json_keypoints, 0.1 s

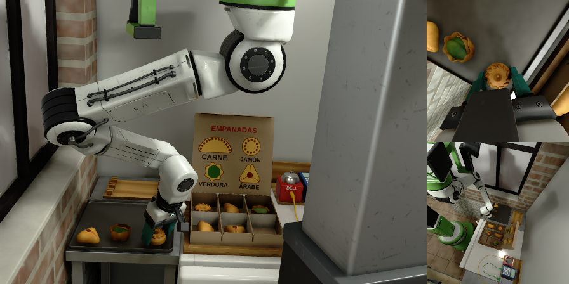R 602 110 24, 34 15 -93, 41 -91 0, 54. Base. Camera -514 373 696, 89 -32 -33, -32 -95 7
{"arm": {"points": [560.8, 92.2, 135.3, 587.2, 143.8, 24.0, 617.2, 76.4, 24.2]}, "base": [0.0, 0.0, 0.000]}

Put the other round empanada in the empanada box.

{"arm": {"points": [559.8, 91.3, 146.9, 586.8, 141.6, 35.6, 615.6, 77.0, 35.9]}}
